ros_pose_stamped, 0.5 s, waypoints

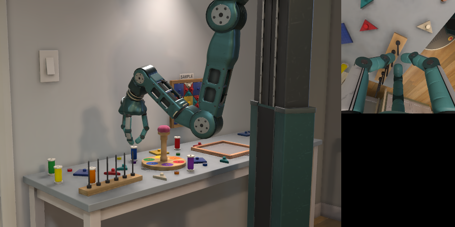R 322 -246 147, 0 0 -100, -46 89 0, 13, tips 0 -15 152, 13 7 152, -13 7 152. Base. Camera 650 1326 481, -28 -95 -15, -96 28 1
pose: {position: {x: 0.3220, y: -0.2457, z: 0.1475}, orientation: {x: 0.235, y: -0.972, z: 0.000, w: 0.002}}
gripper: {position: 0.0134}
thumb: {thumb_x: 0.0000, thumb_y: -0.0155, thumb_z: 0.1523}
index: {index_x: 0.0127, index_y: 0.0074, index_z: 0.1519}
middle: {middle_x: -0.0128, middle_y: 0.0074, middle_z: 0.1521}
base: {forward: 0.0000, left: 0.0000, turn_left: 0.000}

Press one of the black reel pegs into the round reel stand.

pose: {position: {x: 0.3246, y: -0.2430, z: 0.1355}, orientation: {x: 0.276, y: -0.961, z: -0.003, w: 0.000}}
gripper: {position: 0.0156}
thumb: {thumb_x: 0.0000, thumb_y: -0.0153, thumb_z: 0.1521}
index: {index_x: 0.0137, index_y: 0.0079, index_z: 0.1524}
middle: {middle_x: -0.0140, middle_y: 0.0085, middle_z: 0.1527}
